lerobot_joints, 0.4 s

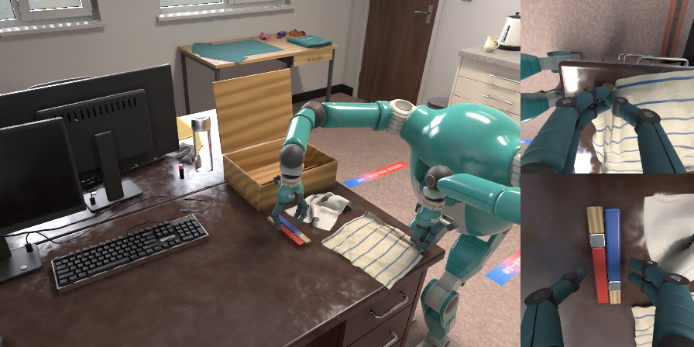R joints 116 57 -79 76 95 -88 -136, 621 -186 42, -1 -1 -100, -100 -1 1, 60, tips 0 -39 146, 12 38 147, -12 38 147. L joints 124 63 -88 139 -89 76 104, 341 103 22, 1 -1 -100, 100 1 1, 0, tips 0 5 145, 12 -4 146, -12 -3 146. Torso joints 324. Base. Camera 1256 599 810, -48 -72 -51, -83 55 1
{"right_j1.pos": 116.2, "right_j2.pos": 56.9, "right_j3.pos": -78.6, "right_j4.pos": 75.9, "right_j5.pos": 95.5, "right_j6.pos": -87.9, "right_j7.pos": -135.8, "right_grip.pos": 47, "right_thumb_x.pos": 0.0, "right_thumb_y.pos": -38.8, "right_thumb_z.pos": 145.6, "right_index_x.pos": 11.5, "right_index_y.pos": 38.0, "right_index_z.pos": 146.9, "right_middle_x.pos": -11.5, "right_middle_y.pos": 37.9, "right_middle_z.pos": 146.6, "left_j1.pos": 123.7, "left_j2.pos": 62.8, "left_j3.pos": -88.2, "left_j4.pos": 139.4, "left_j5.pos": -89.2, "left_j6.pos": 76.2, "left_j7.pos": 103.7, "left_grip.pos": 0, "left_thumb_x.pos": 0.0, "left_thumb_y.pos": 4.8, "left_thumb_z.pos": 145.0, "left_index_x.pos": 11.5, "left_index_y.pos": -4.4, "left_index_z.pos": 146.1, "left_middle_x.pos": -11.5, "left_middle_y.pos": -2.8, "left_middle_z.pos": 146.0, "t1.pos": 323.6, "forward.pos": 0.0, "left.pos": 0.0, "turn_left.pos": 0.0}

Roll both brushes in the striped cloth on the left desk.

{"right_j1.pos": 115.7, "right_j2.pos": 56.8, "right_j3.pos": -78.6, "right_j4.pos": 76.1, "right_j5.pos": 95.1, "right_j6.pos": -87.4, "right_j7.pos": -135.5, "right_grip.pos": 48, "right_thumb_x.pos": 0.0, "right_thumb_y.pos": -38.4, "right_thumb_z.pos": 145.6, "right_index_x.pos": 11.5, "right_index_y.pos": 38.4, "right_index_z.pos": 146.9, "right_middle_x.pos": -11.5, "right_middle_y.pos": 38.0, "right_middle_z.pos": 146.6, "left_j1.pos": 123.7, "left_j2.pos": 62.8, "left_j3.pos": -88.2, "left_j4.pos": 139.4, "left_j5.pos": -89.2, "left_j6.pos": 76.2, "left_j7.pos": 103.7, "left_grip.pos": 0, "left_thumb_x.pos": 0.0, "left_thumb_y.pos": -23.2, "left_thumb_z.pos": 126.5, "left_index_x.pos": 11.5, "left_index_y.pos": 17.4, "left_index_z.pos": 134.3, "left_middle_x.pos": -11.5, "left_middle_y.pos": 18.1, "left_middle_z.pos": 134.2, "t1.pos": 323.6, "forward.pos": 0.0, "left.pos": 0.0, "turn_left.pos": 0.0}
